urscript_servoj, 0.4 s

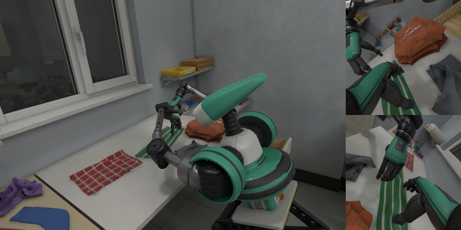R joints 113 37 -55 40 101 -100 -70, 682 -304 928, 5 4 -100, 20 98 5, 83, tips 15 -3 124, 21 96 126, 4 96 125, -13 97 122, -28 97 106. L joints 107 -5 -64 58 84 -75 -21, 591 -190 882, 1 -1 -100, -17 99 -1, 84, tips 15 3 124, 21 -96 126, 4 -96 126, -13 -97 122, -27 -96 107. Torso joints 88. Base. Camera -183 752 1442, 60 -72 -35, -79 -61 -9
servoj([1.9638, 0.6463, -0.9660, 0.6989, 1.7688, -1.7448, -1.2189]) # right
rq_move(33) # right
set_thumb([0.015, -0.003, 0.124]) # right
set_index([0.021, 0.096, 0.126]) # right
set_middle([0.004, 0.096, 0.125]) # right
set_ring([-0.013, 0.097, 0.122]) # right
set_little([-0.028, 0.097, 0.106]) # right
servoj([1.8654, -0.0885, -1.1092, 1.0126, 1.4725, -1.3044, -0.3651]) # left
rq_move(32) # left
set_thumb([0.015, 0.003, 0.124]) # left
set_index([0.021, -0.096, 0.126]) # left
set_middle([0.004, -0.096, 0.126]) # left
set_ring([-0.013, -0.097, 0.122]) # left
set_little([-0.027, -0.096, 0.107]) # left
set_torso([0.088])
set_base([0.000, 0.000, 0.0000])

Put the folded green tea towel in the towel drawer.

servoj([1.9629, 0.6484, -0.9655, 0.7044, 1.7693, -1.7444, -1.2160]) # right
rq_move(34) # right
set_thumb([0.015, -0.002, 0.124]) # right
set_index([0.021, 0.095, 0.126]) # right
set_ring([-0.013, 0.096, 0.122]) # right
servoj([1.8649, -0.0865, -1.1090, 1.0169, 1.4723, -1.3044, -0.3632]) # left
set_thumb([0.015, 0.003, 0.125]) # left
set_index([0.021, -0.095, 0.126]) # left
set_ring([-0.013, -0.096, 0.122]) # left
set_little([-0.028, -0.097, 0.106]) # left
set_base([0.046, -0.005, 0.0013])
